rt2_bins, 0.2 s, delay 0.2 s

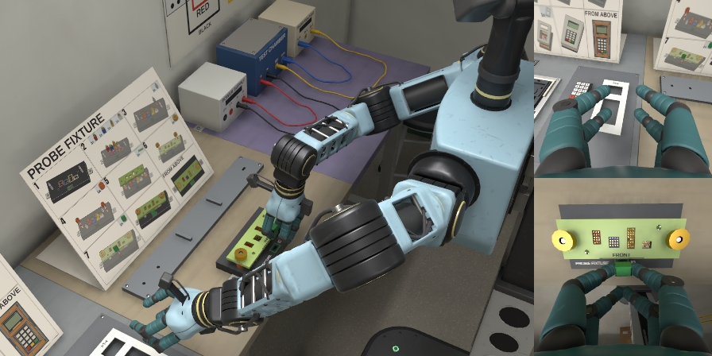R 371 158 72, 10 0 -99, 1 -100 0, 13, tips 19 -14 129, 19 15 131, -19 5 130, -19 -5 130. L 458 493 113, 80 15 -58, 18 -98 0, 32, tips 19 24 131, 19 -24 131, -19 -24 131, -19 24 131. Base. Camera -65 999 1080, 36 -65 -67, -87 -49 0

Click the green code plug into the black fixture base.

0 128 128 127 128 128 128 255 128 128 128 128 128 128 128 128 128 128 128 128 128 128 128 128 128 128 181 128 128 128 128 128 128 128 128 128 128 128 128 128 128 128
